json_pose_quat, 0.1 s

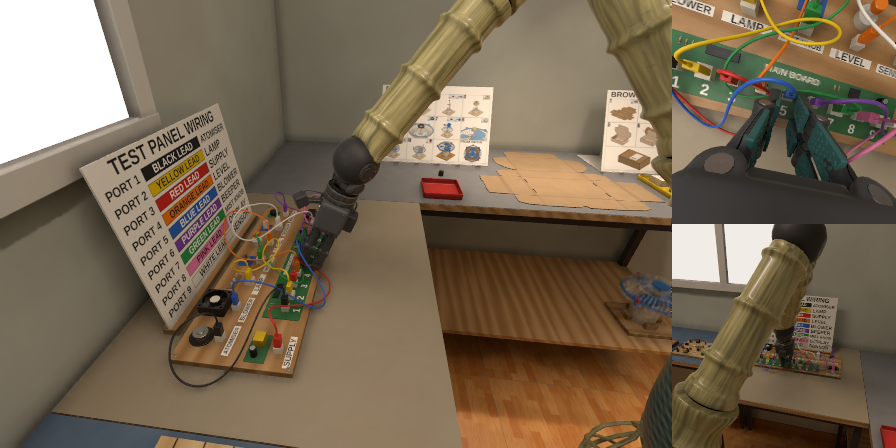R 749 -267 33, 37 3 -93, 4 -100 -1, 18. Camera 600 305 462, 15 -85 -51, -98 -17 0
{"arm": {"position": [0.749, -0.267, 0.033], "rotation": [0.010, -0.982, -0.019, -0.188], "gripper": 0.018}}

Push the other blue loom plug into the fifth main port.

{"arm": {"position": [0.729, -0.268, 0.055]}}
